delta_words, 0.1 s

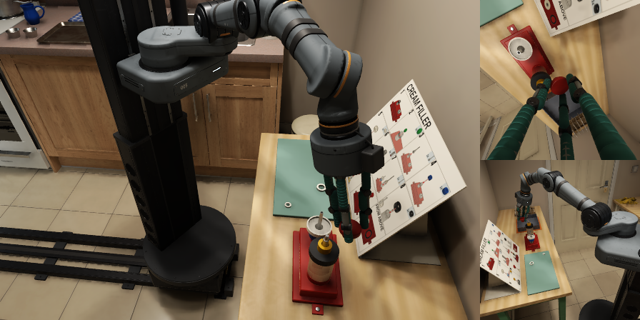R 198 545 425, 20 95 -25, 97 -15 19, 40. Base. Camera 1615, -2 66 75, 100 2 0

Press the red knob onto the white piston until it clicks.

R left 25 up 31 near 1 cw 2 close 9 B500500500
